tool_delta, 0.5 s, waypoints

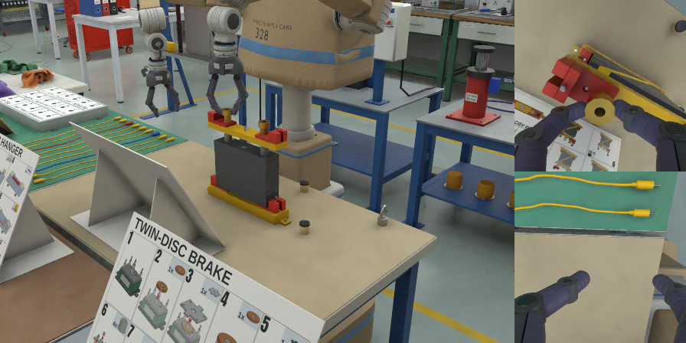R -330 564 1789, 0 100 0, 71 0 70, 64, tips 0 -19 146, 0 62 147. L -85 444 1419, 0 100 0, 97 0 -22, 22, tips 0 19 146, 0 -19 146. Base. Camera 1510, 0 40 91, 100 1 0

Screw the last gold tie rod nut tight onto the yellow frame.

R499500500500500500500t500500499i500500500 L501500498500500631486t500471485i500540477 B500500501
